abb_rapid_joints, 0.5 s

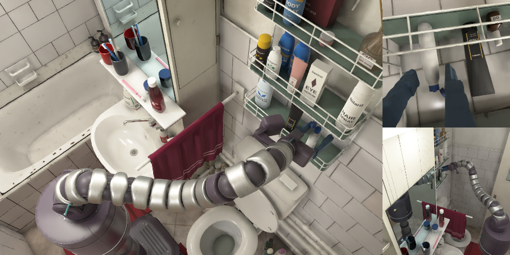R joints 45 33 2 -15 48 31 -29, 775 -425 268, 87 11 -47, -11 99 2, 60. Torso joints 480. Camera 154 -652 1269, 28 43 -86, 76 -64 -7
MoveAbsJ [44.9,32.9,2.4,-15.3,48.2,31.4,-29.1], vmax, fine, tool0;
g_MoveTo 60.1;
Set_torso [480.4];

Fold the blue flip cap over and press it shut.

MoveAbsJ [52.3,35.6,-1.1,-16.1,61.9,27.2,-41.2], vmax, fine, tool0;
